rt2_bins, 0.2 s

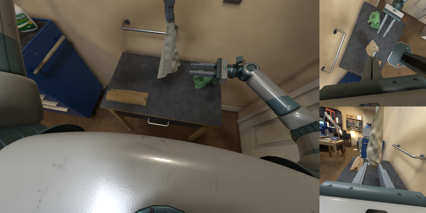R 579 -96 980, 9 98 -18, 100 -9 0, 39. L 580 47 1229, 4 -7 -100, -84 -54 0, 2. Base. Camera 115 8 1472, 41 6 -91, 15 -99 0

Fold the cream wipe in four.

0 127 132 129 128 128 116 184 128 128 128 126 128 150 249 128 128 128
